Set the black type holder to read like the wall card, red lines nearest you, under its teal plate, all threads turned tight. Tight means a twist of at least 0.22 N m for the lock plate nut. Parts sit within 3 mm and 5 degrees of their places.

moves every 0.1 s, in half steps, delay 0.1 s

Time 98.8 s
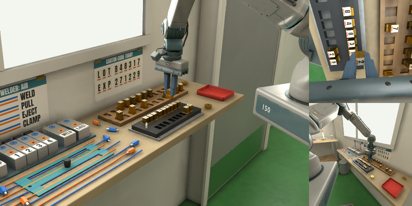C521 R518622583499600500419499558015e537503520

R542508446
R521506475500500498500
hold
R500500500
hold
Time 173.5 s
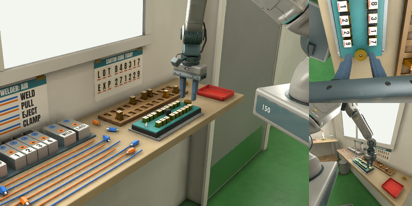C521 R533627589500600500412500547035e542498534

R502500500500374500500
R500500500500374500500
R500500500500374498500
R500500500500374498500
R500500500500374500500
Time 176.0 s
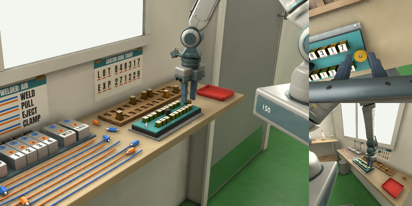C521 R533630589500600500573500569035e570492573

hold
hold
hold
R500500500500508500500
R500502500500548500500
R500502500500592500500e474496471
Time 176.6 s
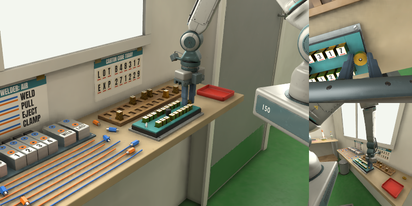C521 R533632589500600500574500567025e569494573

R500502500500618500500
R500500500500624500500
R502500500502624500500
R502500500502622500500
R502500502502622500500
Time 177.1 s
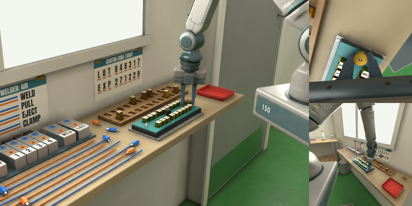C521 R533632589500600500598500479025e562493566

R502500500500624500500
R502500500500624500500
R504500499500622500500e467506460
R504500499500622500500
R504500499500624498500
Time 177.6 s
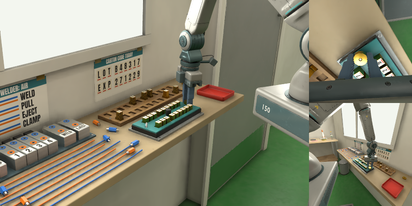C521 R533632589500600500527500404025e556493557

R504500499500624498500
R504500499500622498500
R504500497500622498500
R504500497500622498500
R504500497500624498500
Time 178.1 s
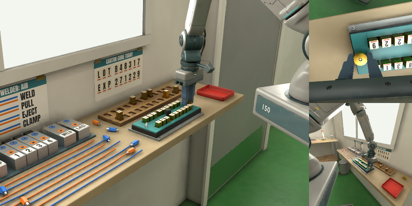C521 R533632589500600500427500431025e548496548

R504500497500624500500
R502500498500622500500
R502500498500622500500
R502500498500622500500
R502500498498622500500e471530459
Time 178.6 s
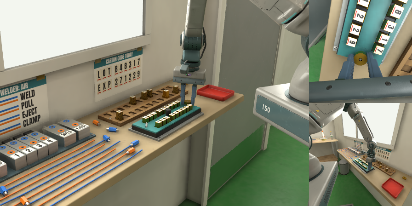C521 R533632589500600500405500532025e541501538

R500500498498622500500
R500500498500622500500
R500500498500622500500
R500500498500624500500
R498500498500624500500
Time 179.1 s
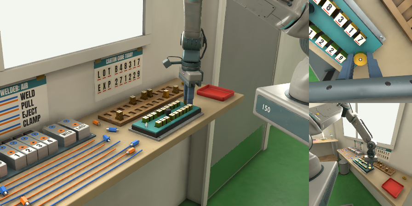C521 R533632589500600500484500599025e535508529

R498500500500622500500
R498500500498622500500e485530475
R498500500498618500500
R498500500500598500500
R498500500500570500500
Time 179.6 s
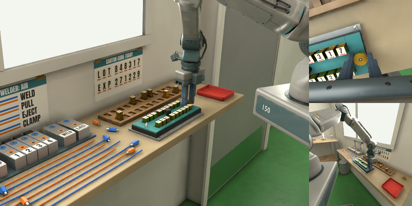C521 R533632589500600500579500561025e531515522

R498500500500538500500
R500500500500516500500
hold
hold
R500500500500504500510
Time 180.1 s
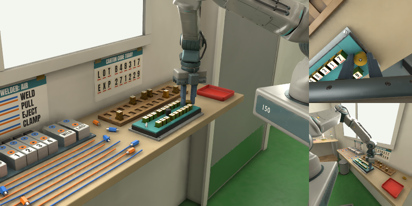C521 R533632589500600500594500534025e530516521

R500500500500504500504
R500484500
R500456500
R500446510500478500509
R500462531500438500500
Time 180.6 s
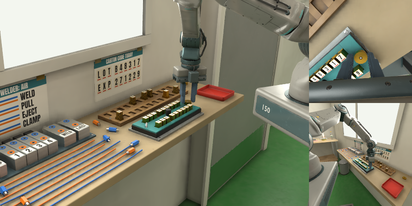C521 R533628589500600500595500532029e531514520

R501484557500406500500e509488555
R500496578500390500500e507498576
R499500586500386500500e509502586
R500500590500384500500e516500589
R500500590500384500500e520502588
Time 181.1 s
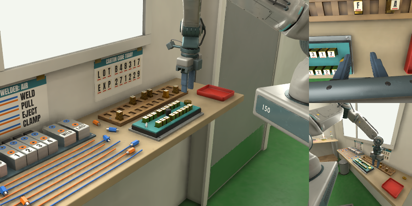C521 R533623603500600500545500589038e534510533

R500498588500384502500e524504585
R500498588500384502500
R500500588500384502500
R500500590500384500500
R500500590500384500500
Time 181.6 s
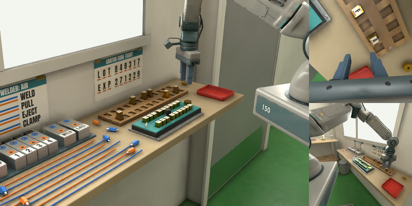C521 R533623626500600500447500585038e541512556

R500498588500384502500
R500498588500384502500
R500504588502384502500
R498512590502384502500e535550572
R498520578500394500500e533554563
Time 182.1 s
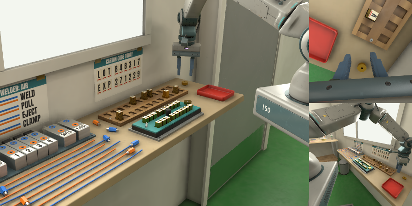C521 R534623649500600500400500498038e551518576

R500524557500412500500e529548551
R499520535500440502500
R501510514502472502500
hold
R500500498500500500500
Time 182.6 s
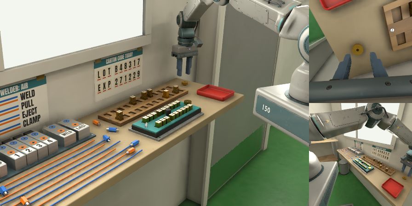C521 R534628662500600500422500437038e557528588

R500500500
hold
hold
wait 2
R500500498
hold
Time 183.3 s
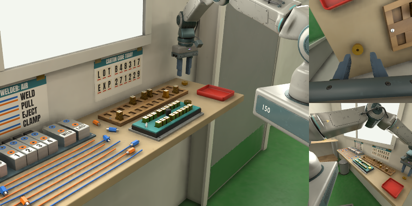C521 R534628662500600500422500437038e557528588

hold
R498498500
hold
R502502500
R509518502500510500500
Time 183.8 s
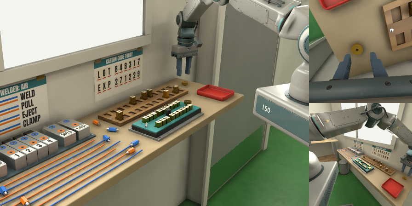C521 R533628662500600500422500437038e557528587

R511534506502520500500
R509544506502518500500
R504546501500510500500
R502534500
R500522500500502500500
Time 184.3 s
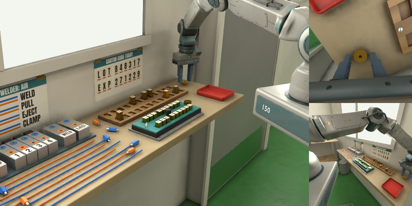C521 R535637663500600500416500446038e557533589

hold
hold
hold
R500500500500500500462
hold
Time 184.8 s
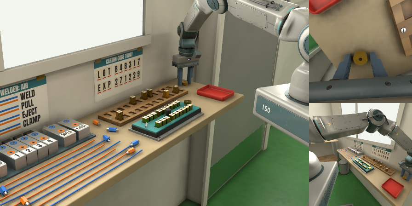C521 R535639663500600500415500447037e557535589

hold
hold
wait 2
R500464500
R499430494500494500500
R490418471500460500500
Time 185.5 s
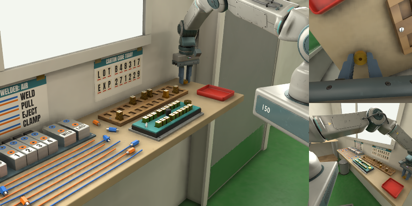C521 R535635663500600500416500446025e557534589

R484438440500424500500
R473464410500402500500
R467486388500394500500
R465500379500392498500
R463500379500392498500e496442450
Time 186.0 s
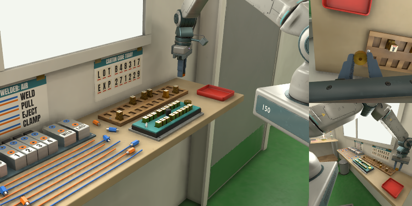C521 R529624643499600501473500404025e557513579

R465500379500392498500e499448453
R465500379498390500500e501454457
R465500379498390500500e505460462
R465500381500392500500
R463500381500392500500
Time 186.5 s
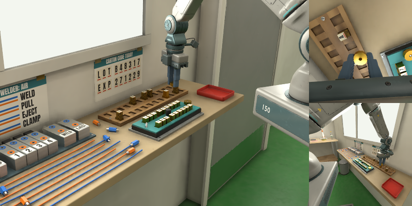C521 R519624612500600500564500423025e557500568

R463500381500392500500
R463498381500392500500
R465500381500392500500
R465500381500392500500
R465500381498392498500
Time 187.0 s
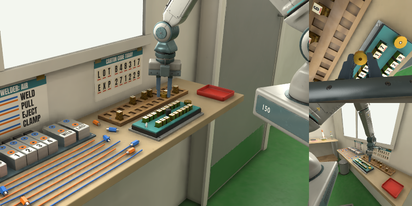C521 R510624582499600501600501509025e556493559

R465500381498392498500
R463500381500392500500
R463504381500392502500e476504464
R464506385500396500500e473510467
R473510408500410500500
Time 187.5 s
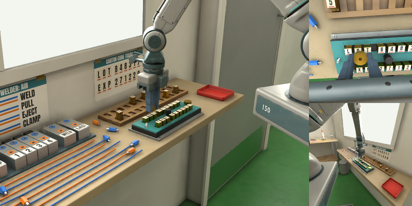C521 R500624551500600500549500587025e552493551

R481510439498430500500e487520505
R492506471498460500500e495514515
R498502492e498508513
R500500498500498500500e501502504
hold
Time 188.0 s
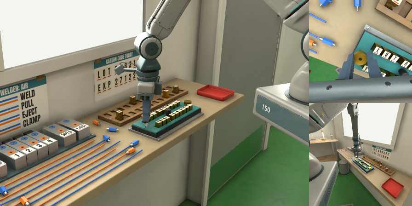C521 R496626540500600500508500600025e549496550

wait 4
R500500502
hold
hold
hold
R504504499
R505508497
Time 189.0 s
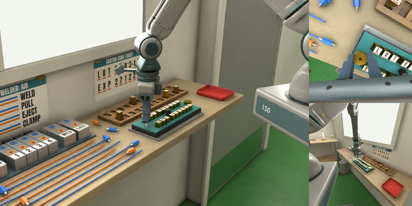C521 R496626540500600500508500600025e549497550

R505510497
R502510500
R500510500
R500510500
hold
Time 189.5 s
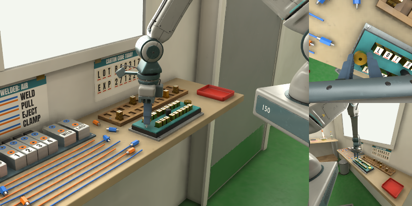C521 R497628540500600500508500600025e548498550

hold
R500500500
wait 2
R500508500
R500514500500508500500
R500512500500548500500
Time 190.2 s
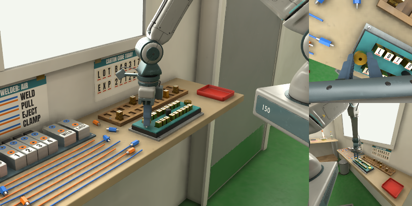C521 R497630539500600500508500600025e547499550

R500504502502594500500
R500504502502620500500
R500504502502626500500
R501504504502628500500
R503504504502628500500
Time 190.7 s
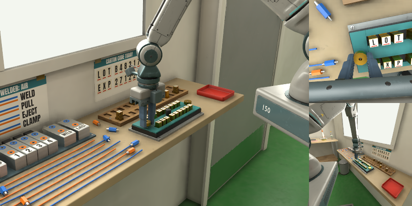C521 R497631539500600500574500567025e545498542

R503504504502628500500
R503504505502628500500e489500445
R505504505502628500500
R505504505502628500500
R505504505502628500500
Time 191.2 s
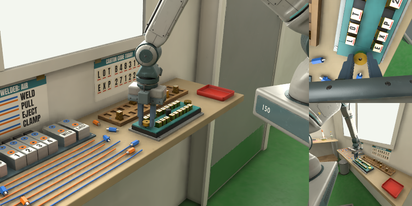C521 R497631539499600500593501463025e542497529

R507504505500628498500
R507504505500628498500
R509504502502628498500e490512443
R509504502502626498500e490514441
R509504502500626498500e491516445
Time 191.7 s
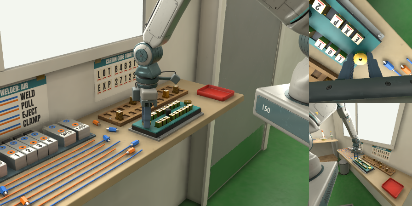C521 R496631539499600500507500400025e540498518

R508504500500628498500
R508504500500628498500
R508504500500628498500
R508504498500626498500
R506504499500626498500
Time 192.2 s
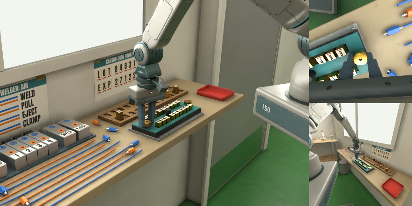C521 R497631540500600500414500449025e539502504

R506504499500628498500
R504504497500628500500
R504504497498628500500
R502502498498626500500e497532456
R502502498500626500500
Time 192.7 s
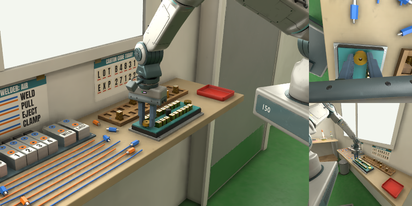C521 R497631540500600500416500554025e538509493

R500502498500628500500
R500502500500628500500
R500502500500626500500
R498502500500618500500e498530472
R498502502500578500500
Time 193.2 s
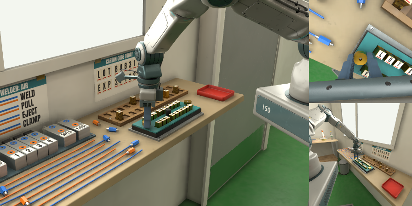C521 R498631539500600500511500599025e537516484

R498502502
hold
hold
R498502502500500500510
R498502502500500500504
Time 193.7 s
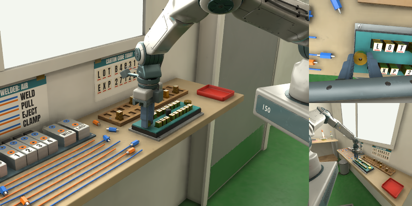C521 R497631539500600500544500590025e537518481

hold
hold
R502490500
R500470500
R500464500500474500506
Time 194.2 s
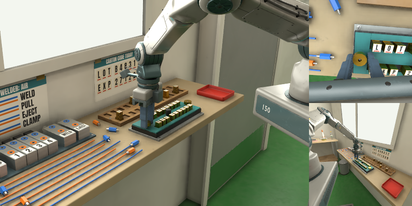C521 R497631540500600500544500590029e537518481

R500476500500426500500
R500494500500388500500e503472526
R500500500500374500500
R500500500500374500500
R500500500500374500500
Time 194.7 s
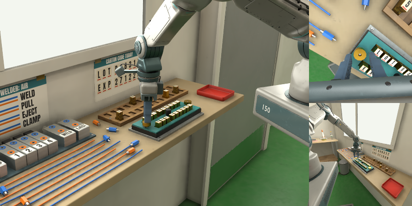C521 R497627539500600500479500598035e539511486

R500500500500372500500e502472538
R500500500500372500500
R500500500500374500500
R500500500500374498500
R502500500500374498500
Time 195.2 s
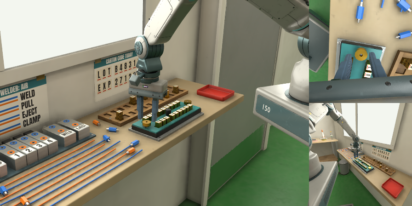C521 R497627539500600500403500524035e540503496

R500498500500372500500
R502500502498374500500e507480545
R500500500498374500500
R500500500500374500500
R500498500500372500500
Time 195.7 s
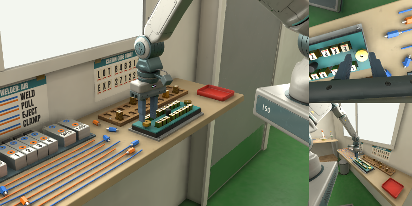C521 R498627539500600500436500423035e542498508

R502500500500374500500
R500500500500374500500
R500500500500374500500
R500500500500374500500
R500500500500374500500
